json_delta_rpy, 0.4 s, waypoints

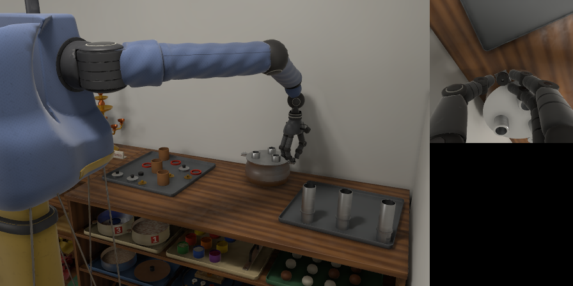R 934 -561 142, 1 -1 -100, -89 46 -1, 27, tips 0 -25 177, 15 24 179, -15 24 178. Base. Camera -838 -1066 823, 84 43 -32, 46 -89 -1

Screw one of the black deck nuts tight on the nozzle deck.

{"arm": {"position": {"x": 0.9, "y": 2.4, "z": 1.1}, "rotation": {"roll": -0.5, "pitch": 0.1, "yaw": 50.1}, "thumb": {"thumb_x": 0.0, "thumb_y": 0.4, "thumb_z": 0.1}, "index": {"index_x": 0.0, "index_y": 0.3, "index_z": 0.0}, "middle": {"middle_x": 0.0, "middle_y": -0.2, "middle_z": 0.0}}}
